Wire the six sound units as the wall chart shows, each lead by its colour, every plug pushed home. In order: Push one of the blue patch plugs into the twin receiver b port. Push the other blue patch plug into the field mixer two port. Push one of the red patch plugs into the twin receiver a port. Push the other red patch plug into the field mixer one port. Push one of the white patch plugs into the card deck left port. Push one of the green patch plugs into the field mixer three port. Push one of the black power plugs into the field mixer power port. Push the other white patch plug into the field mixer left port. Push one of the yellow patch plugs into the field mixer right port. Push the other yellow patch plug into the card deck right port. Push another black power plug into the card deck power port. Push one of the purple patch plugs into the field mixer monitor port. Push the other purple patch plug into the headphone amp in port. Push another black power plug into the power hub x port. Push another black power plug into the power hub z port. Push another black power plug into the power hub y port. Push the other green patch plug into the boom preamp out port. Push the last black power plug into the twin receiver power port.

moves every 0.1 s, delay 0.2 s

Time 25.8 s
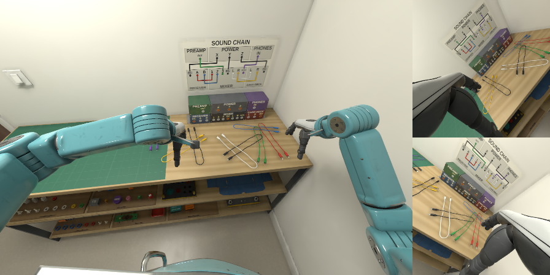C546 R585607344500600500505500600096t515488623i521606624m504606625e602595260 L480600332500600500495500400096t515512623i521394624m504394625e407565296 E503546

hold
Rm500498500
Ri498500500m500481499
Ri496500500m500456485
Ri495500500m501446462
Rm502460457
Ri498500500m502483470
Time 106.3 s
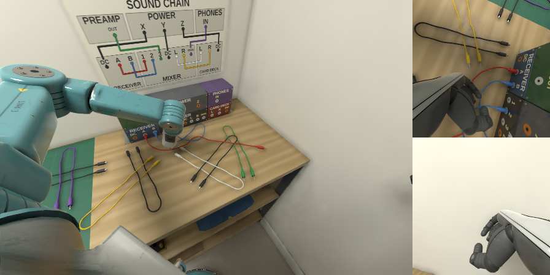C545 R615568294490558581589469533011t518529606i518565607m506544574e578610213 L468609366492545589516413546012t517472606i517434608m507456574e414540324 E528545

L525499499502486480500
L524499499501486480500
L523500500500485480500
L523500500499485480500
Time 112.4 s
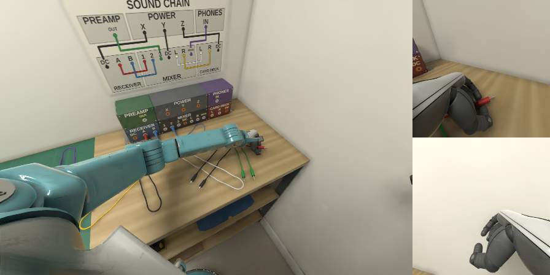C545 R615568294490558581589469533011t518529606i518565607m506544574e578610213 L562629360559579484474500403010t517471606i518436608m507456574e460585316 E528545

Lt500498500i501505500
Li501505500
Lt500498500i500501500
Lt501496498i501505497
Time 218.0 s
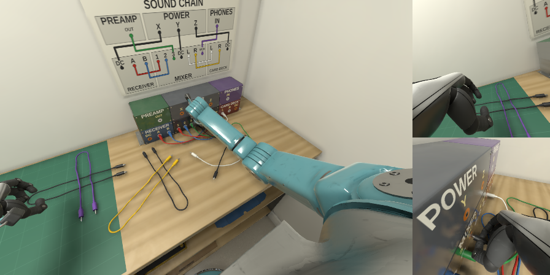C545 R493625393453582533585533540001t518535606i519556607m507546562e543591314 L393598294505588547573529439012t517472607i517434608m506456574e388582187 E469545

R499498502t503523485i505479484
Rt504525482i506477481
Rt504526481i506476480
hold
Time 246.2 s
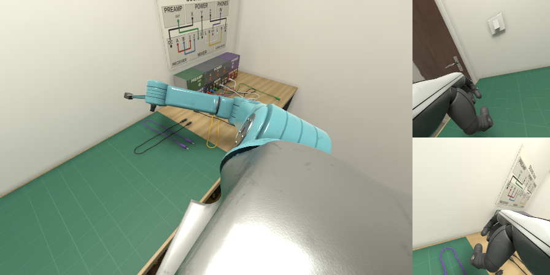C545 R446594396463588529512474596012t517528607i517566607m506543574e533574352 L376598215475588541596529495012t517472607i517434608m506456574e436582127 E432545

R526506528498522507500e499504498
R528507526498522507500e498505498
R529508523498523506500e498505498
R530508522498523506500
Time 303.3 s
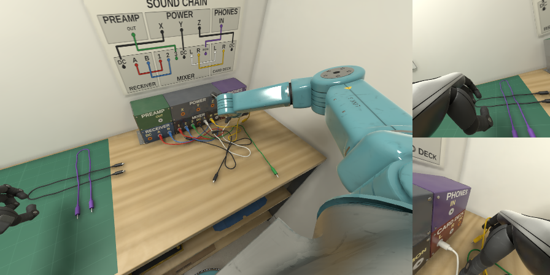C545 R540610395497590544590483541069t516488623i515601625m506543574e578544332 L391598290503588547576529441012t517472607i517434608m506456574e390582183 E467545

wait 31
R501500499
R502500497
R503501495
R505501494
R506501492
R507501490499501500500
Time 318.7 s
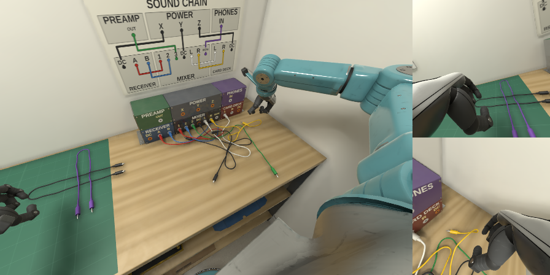C545 R556598383472596507588523541017t517525606i517570607m506543574e600539319 L391598290503588547576529441012t517472607i517434608m506456574e390582183 E467545

R497506512510491500500t500501501i500498501m500500501
R497507512509492500500
R497508512509492500500t501503499i501496499
R497510511509492500500t501513495i502487494m500500497
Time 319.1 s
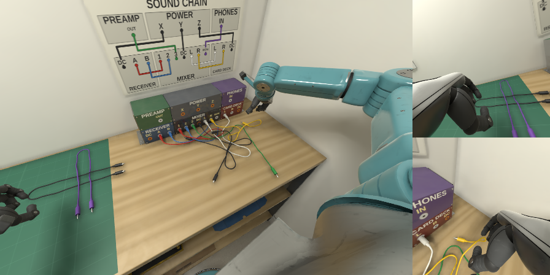C545 R555600388471594516582515555016t517524607i517566608m506544574e602540318 L391598290503588547576529441012t517472607i517434608m506456574e390582183 E467545

R497512511509492501500t501502500i500501500m499500500
R498513512509492501500i499505502m500500501
R498515512509492502500t500495502
R497518511508492502500
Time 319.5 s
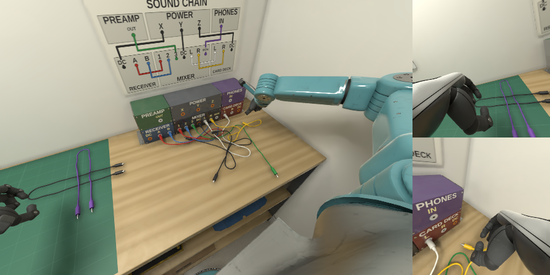C545 R553603393469592524576508564004t517532604i519559605m506544573e602542318 L391598290503588547576529441012t517472607i517434608m506456574e390582183 E467545

R498520510507494502500
R498519507505496501500
R499517504e494502505
R499514502
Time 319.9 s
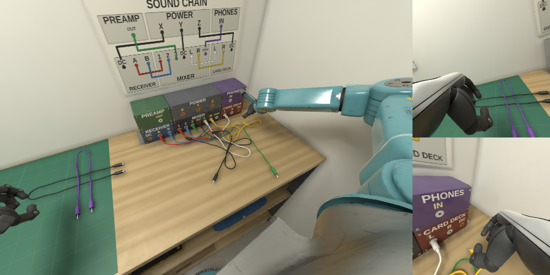C545 R552610398464588531568502574011t518528606i517566608m506543574e602544318 L391598290503588547576529441012t517472607i517434608m506456574e390582183 E467545

R499509502
R500506500
hold
hold
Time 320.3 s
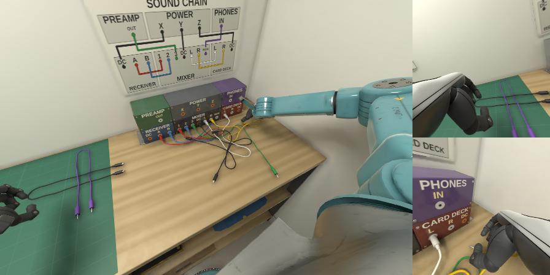C545 R552617400463587533566500575012t518528606i517566608m506543574e600545319 L391598290503588547576529441012t517472607i517434608m506456574e390582183 E467545

hold
R501507500
R501514500500500501500
R501516499
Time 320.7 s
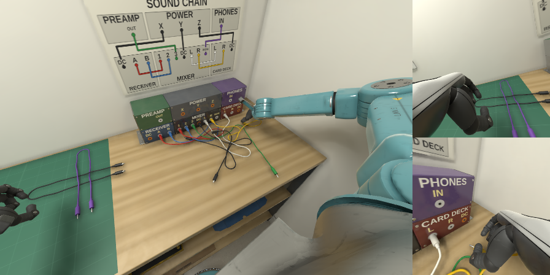C545 R552618400463587533566500575012t518528606i517566608m506543574e600545320 L391598290503588547576529441012t517472607i517434608m506456574e390582183 E467545

R501514499
R501513499
R501512499
R501510499
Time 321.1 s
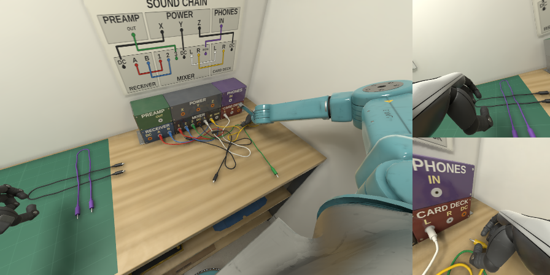C545 R552624400462587533566500575012t518528606i517566608m506543574e598547320 L391598290503588547576529441012t517472607i517434608m506456574e390582183 E467545

R501508499
R501505499
R501506500
hold
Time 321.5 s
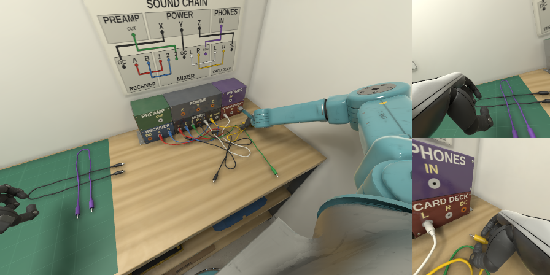C545 R552628400462586533566500575012t518528606i517566608m506543574e597549321 L391598290503588547576529441012t517472607i517434608m506456574e390582183 E467545

Ri500497500
Ri500495500
Ri501495500
Ri501495500
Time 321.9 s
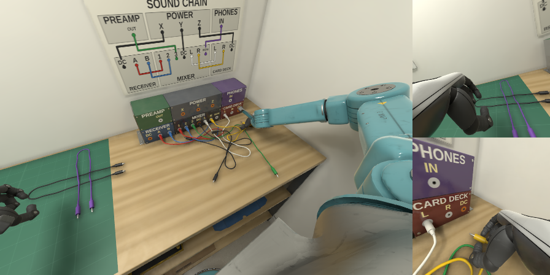C545 R552628400462586533566501575011t519529605i517565608m506543574e597549321 L391598290503588548576529441012t517472607i517434608m506456574e390582183 E467545

Ri501495500
Ri500495500
Ri500495500
Ri500495500
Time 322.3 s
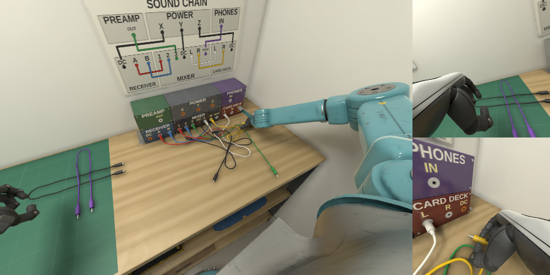C545 R552628400462586533566501575008t519529605i519559608m506543574e597549321 L391598290503588548576529441012t517472607i517434608m506456574e390582183 E467545

Ri501495499
Ri501495499
Rt499505500i501495497m500500499
Rt500517494i503486489m500500497
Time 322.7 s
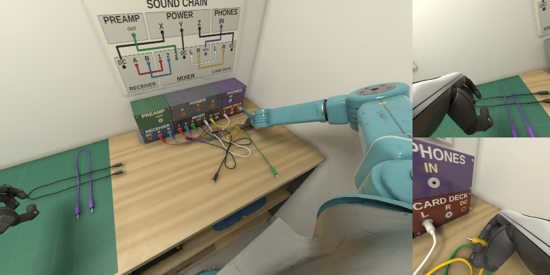C545 R552628400462586533566501575005t519529605i519553608m507543574e597549321 L391598290503588548576529441012t517472607i517434608m506456574e390582183 E467545

R500504501500500499500t502526486i506478480
R501505502t502529482i507474477m500500497
R501505502t502528480i507473475m500500497
R501502502t502528480i507472474m500500497
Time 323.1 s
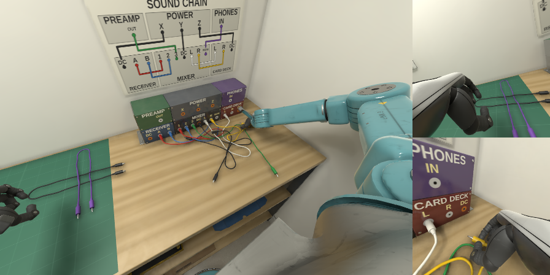C545 R552628400462586533566501575002t519532606i519553608m507544572e597549321 L391598290503588548576529441012t517472607i517434608m506456574e390582184 E467545

R502498501t502528479m500500497
R501493502i508471472m500500497
R500487501i507472473m500500497
R500483500t502525482i507474477m500500497
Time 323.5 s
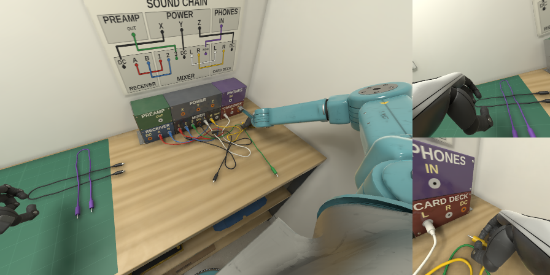C545 R553627399462587533566500575000t519534607i519554610m507544568e598549321 L391598290503588547576529441012t517472607i517434608m506456574e390582183 E467545

R500483500t501521486i506476481m500500497
R500489500t500518488i505479484m500500497
Rt500515490i504481486m500500497
Rm500501498
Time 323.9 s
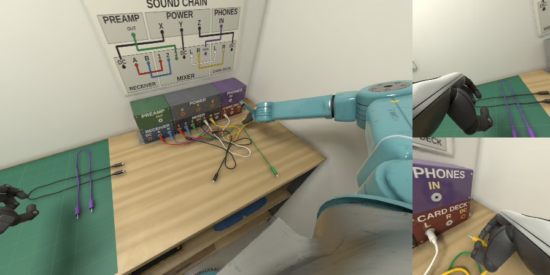C545 R552621400462587533566500575000t519534608i519554610m507544564e600547319 L391598290503588547576529441012t517472607i517434608m506456574e390582183 E467545

hold
hold
R499497501499502501500
R498494501498505501500
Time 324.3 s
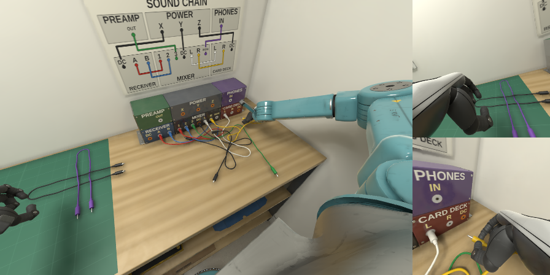C545 R552620399462587533566500575001t519533608i519553610m507545562e600547319 L391598290503588547576529441012t517472607i517434608m506456574e390582183 E467545

R495494502497509502500
R492497504496512504500e487497510
R488501508495516505500
R485504511494519506500
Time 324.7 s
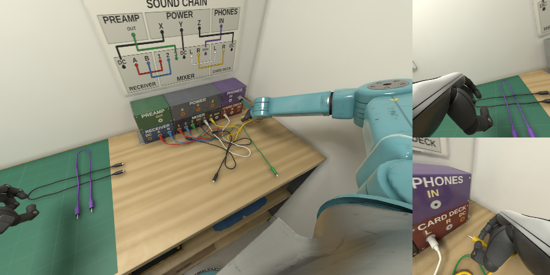C545 R551618400463587534573505568001t519533608i519553610m507545562e599546320 L391598290503588547576529441012t517472607i517434608m506456574e390582183 E467545

R485507512495517506500t500517489i504480485m500500501
R487508513497513504500t501520487i505478482
R490509512498508502500t502523484i506476479
R492507510t502524483i506475478
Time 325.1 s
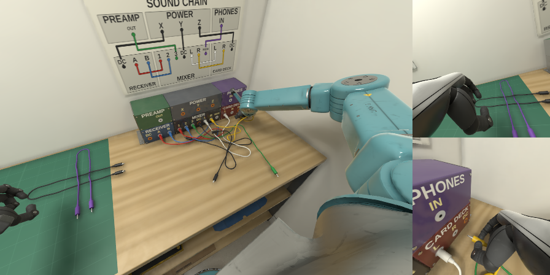C545 R545620405464586536586516548001t519533608i519553610m507545562e589547327 L391598290503588547576529441012t517472607i517434608m506456574e390582183 E467545

R495505507t501521486i505477482m500501499
R498503504t501517490i505481486
Rt500516490i504482486
R500501501
